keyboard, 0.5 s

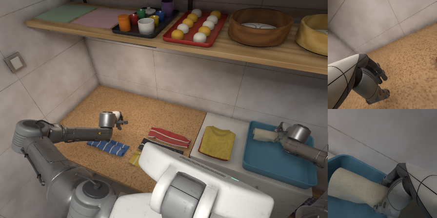R 604 957 729, -11 98 15, 44 -9 89, 22, tips 13 20 135, 26 60 137, 6 56 135, -11 60 130. L -313 900 803, -1 100 10, 8 10 -99, 22, tips 15 -32 134, 26 -70 135, 6 -70 135, -11 -44 71. Base. Camera 1806, -4 69 72, 100 5 0

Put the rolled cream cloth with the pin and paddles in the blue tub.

R> a6 f15 s13 k1 x15
